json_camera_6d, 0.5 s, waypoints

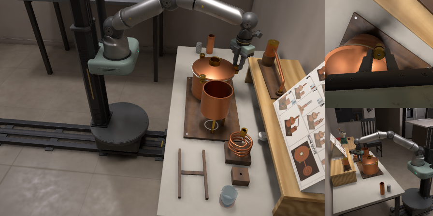R 365 -206 1302, -2 74 67, 55 57 -61, 27. Base. Camera 1596, 1 -75 -67
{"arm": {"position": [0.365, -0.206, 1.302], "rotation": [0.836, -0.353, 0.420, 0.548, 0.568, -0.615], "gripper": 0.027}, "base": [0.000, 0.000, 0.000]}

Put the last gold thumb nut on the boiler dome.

{"arm": {"position": [0.364, -0.206, 1.303], "rotation": [0.957, 0.211, -0.199, -0.289, 0.634, -0.717], "gripper": 0.021}, "base": [0.000, 0.000, 0.000]}
